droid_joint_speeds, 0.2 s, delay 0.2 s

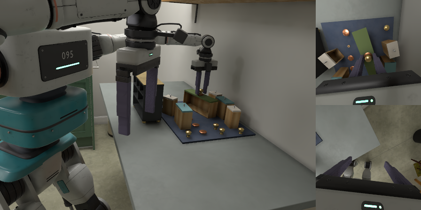R joints 117 28 -94 95 -65 97 -111, 430 -97 260, 0 0 -100, 0 -100 0, 128. L joints 109 70 -115 51 99 -89 -67, 443 650 118, 0 0 -100, 73 69 0, 34. Torso joints 323. Base. Camera 650 -578 497, -32 88 -36, 93 36 6

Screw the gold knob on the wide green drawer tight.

[0.00, 0.00, 0.00, 0.01, 0.00, -0.01, 0.00, 0.00, 0.14, 0.01, -0.23, 0.05, 0.09, 0.08, 2.21, 0.73, 0.004, 0.000, 0.000, 0.00]
